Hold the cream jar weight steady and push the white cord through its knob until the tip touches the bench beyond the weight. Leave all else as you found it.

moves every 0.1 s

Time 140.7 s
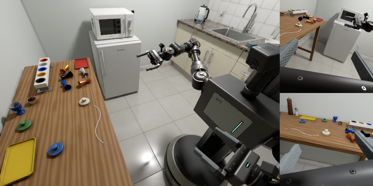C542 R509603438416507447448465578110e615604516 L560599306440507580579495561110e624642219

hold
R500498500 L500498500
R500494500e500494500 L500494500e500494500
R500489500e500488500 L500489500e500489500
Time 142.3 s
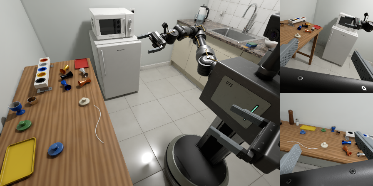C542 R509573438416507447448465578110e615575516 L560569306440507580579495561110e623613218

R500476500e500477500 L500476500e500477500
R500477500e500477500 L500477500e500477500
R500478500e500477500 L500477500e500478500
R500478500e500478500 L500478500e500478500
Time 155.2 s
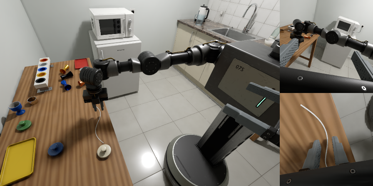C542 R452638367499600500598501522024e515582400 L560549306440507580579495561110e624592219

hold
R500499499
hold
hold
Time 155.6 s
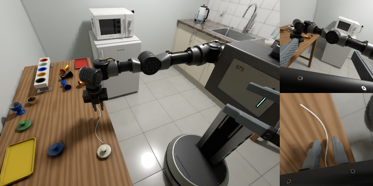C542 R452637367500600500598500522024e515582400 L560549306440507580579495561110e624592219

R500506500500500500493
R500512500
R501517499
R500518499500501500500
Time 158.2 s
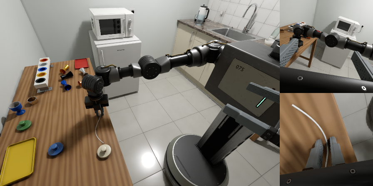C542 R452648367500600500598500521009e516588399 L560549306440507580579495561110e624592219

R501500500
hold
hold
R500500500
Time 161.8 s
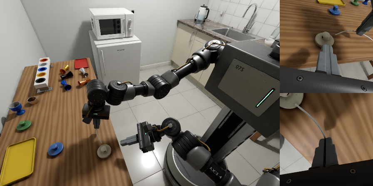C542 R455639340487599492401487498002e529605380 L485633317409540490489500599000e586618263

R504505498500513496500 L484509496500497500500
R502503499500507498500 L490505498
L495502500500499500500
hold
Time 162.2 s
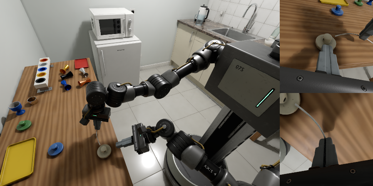C542 R455640340489599493401489508002e529603379 L482635316409540488487500599000e584617266

R501500500499500500500
hold
hold
hold
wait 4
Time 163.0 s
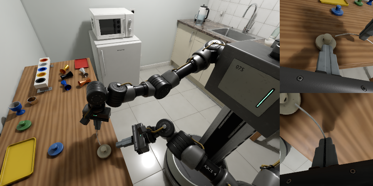C542 R456640340489599492401489508002e529604379 L482635316409540488487500599000e584617266

R500499499 L495501500500499500500e499503506
R501499498500499500500 L490503500500498500500e496502510
R501499497500498500500 L484506500500497500500e492498514
R502500498500497500500 L480506500500497500500
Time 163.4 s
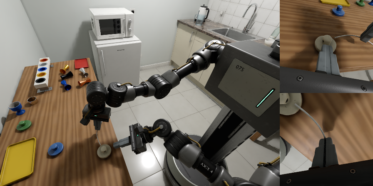C542 R456640339489599492401489507002e529603379 L478636316410541486484500599000e583617269

R501499498 L483508500
R502499498501498500500 L490509500500499500500
L495508499500499500500
R501499498500499500500 L498505499
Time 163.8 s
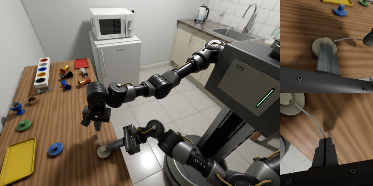C542 R456640339489599492401489504002e529603378 L473640316410541484482500598000e580616273

L499503499
R500500500
hold
hold
hold
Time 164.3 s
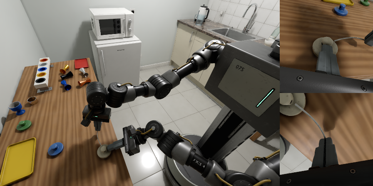C542 R456640338489599492401489504002e529603378 L472641316410541483482500598000e580616274

L500502500
L500505500
L500505500
L500504500
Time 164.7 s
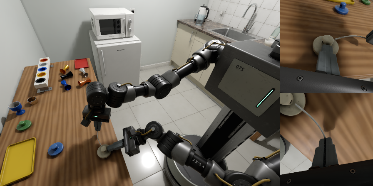C542 R456640338489599492401489504002e529603378 L472642316410541483482500598000e581617274

hold
hold
hold
R502501499500501499500 L500502500
R504502499500502499500
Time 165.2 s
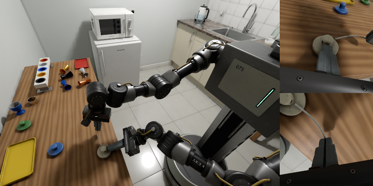C542 R457640338489599492401490504002e529603378 L472642316410541483482500598000e581617274

R504502497 L500503500
R504501496
R504500495 L500504500
R504501494
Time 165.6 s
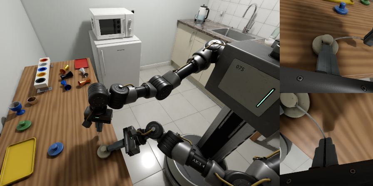C542 R459640337490599492401490505002e530604377 L473642316410540483482500598000e580617274

R504501493
R505501492500499500500 L499504499
R505501491
R505501490500498500500
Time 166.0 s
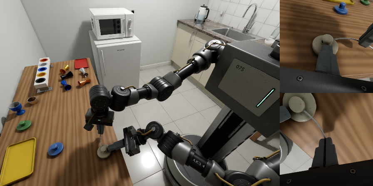C542 R461641334490599492401490504002e531605376 L473642316410540483482500598000e581617274

R505502489500495500500
R504502487500491500500
R503503486500489500500
R502502486500486500500
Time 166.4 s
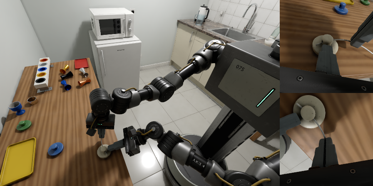C542 R463641329490599491401490494002e532603373 L473642316410540483482500598000e581617274

R502503486500485500500
R501502487500484500500
R501501488500485500500
R502501490499487500500
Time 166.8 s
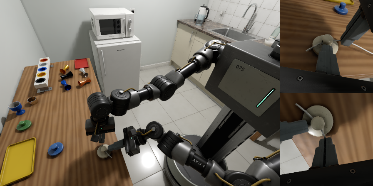C542 R463642324493599490404490472002e532598371 L473642316410540483482500598000e581617274

R501501494499492500500
R500501498
hold
hold
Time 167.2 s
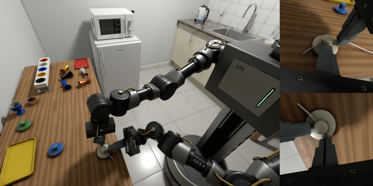C542 R464642322493599488407490466002e532598371 L473642316410540483482500598000e581617274

hold
hold
R499501500
R498501500
hold
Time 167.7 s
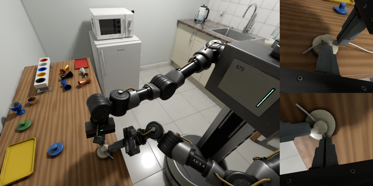C542 R464642322493599488407490466002e532597371 L473642316410540483482500598000e581617274

hold
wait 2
R500501500501499500515
hold
R499501499500500500500
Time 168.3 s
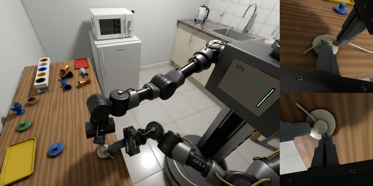C542 R464642322493599489407490465010e532597371 L473642316410540483482500598000e581617274

hold
R499500500
hold
R499501501499501499503
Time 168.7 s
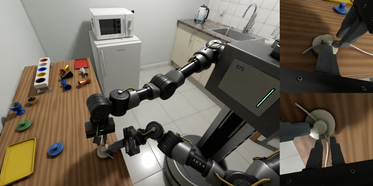C542 R463642322493599488407490465020e532597371 L473642316410540483482500598000e581617274

R499501504498503498500
R499501508496506497500
R498502512493509495500
R498504514491512494500
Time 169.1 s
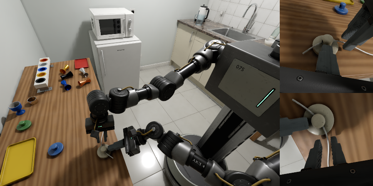C542 R463642325496598483404492473020e532601372 L473642316410540483482500598000e581617274

R498506516491513494500
R498507516491512494500
R497507514492510495500
R498507511494509496500
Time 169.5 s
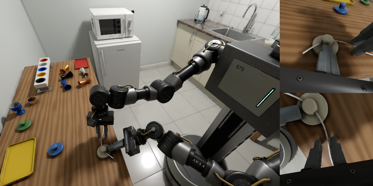C542 R462645332500595469400498492020e533608376 L473642316410540483482500598000e581617274

R498506507496507497500
R499505504497504498500
R499502502
hold
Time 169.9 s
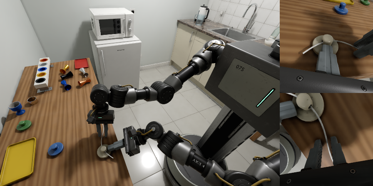C542 R462646334501594466400500498020e533611377 L473642316410540483482500598000e581617274

hold
R499501500500500499481
hold
hold
hold
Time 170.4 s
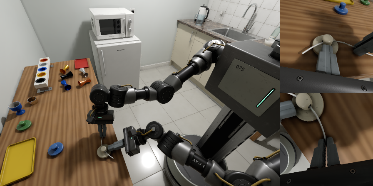C542 R462646334501594466400501498002e533610377 L473642316410540483482500598000e581617274

hold
R500500497499498501500
R500499494498495502500
R500499491496490504500
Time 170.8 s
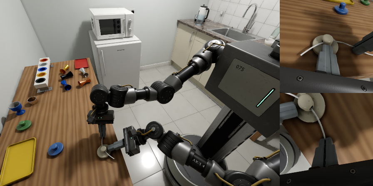C542 R462646333501594465400500496001e533611376 L473642316410540483482500598000e581617274

R500499488495487505500
R501499487494486505500
R501498486494485505500
R501499487494486505500
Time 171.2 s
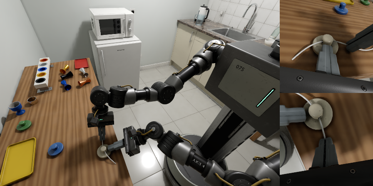C542 R463645328502591458403491476001e534610375 L473642316410540483482500598000e581617274

R501500488495487504500
R500501491496490503500
R499500493496492503500
hold
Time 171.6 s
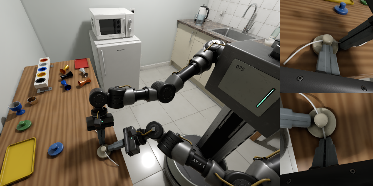C542 R463645324504588453408485463001e534608374 L473642316410540483482500598000e581617274

R500500499
hold
hold
R500501500500500500513
hold
